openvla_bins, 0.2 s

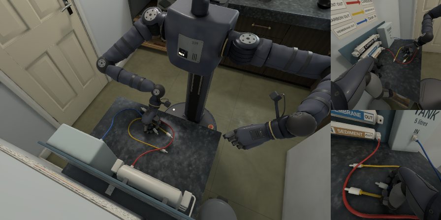R -60 113 958, 27 77 59, -79 52 -32, 11, tips 18 29 106, 18 65 107, 6 44 74, -10 40 66, -21 39 59. L 261 94 681, -17 22 96, 95 -23 22, 20, tips 17 -22 107, 17 -71 107, 7 -44 74, -10 -40 66, -21 -39 60. Base. Camera 855, -4 -56 -83

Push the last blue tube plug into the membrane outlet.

128 129 128 128 128 128 36 128 128 128 128 128 128 128 128 128 128 128 128 128 128 128 128 128 128 128 128 128 53 128 128 128 128 128 128 128 128 128 128 128 128 128 128 128 128 128 128
